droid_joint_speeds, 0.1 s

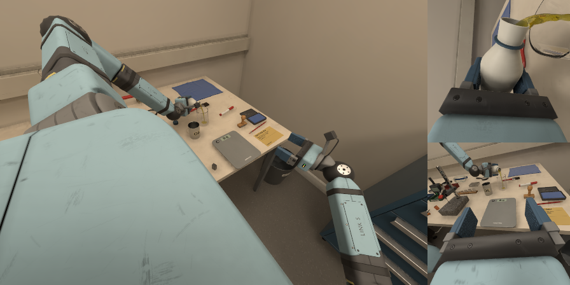R joints 36 -5 -46 77 -79 54 -71, 540 222 182, -18 98 0, 98 18 1, 94. L joints 19 101 -72 107 -32 -57 -116, 402 785 124, 76 62 -22, -9 -23 -97, 56. Torso joints 276. Camera 111 67 576, 38 58 -73, 84 -55 0

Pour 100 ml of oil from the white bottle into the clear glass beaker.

[0.00, 0.00, 0.00, 0.00, 0.00, 0.00, 0.00, 0.00, -0.03, 0.00, 0.05, 0.02, 0.08, -0.04, -0.30, 0.50, 0.000]
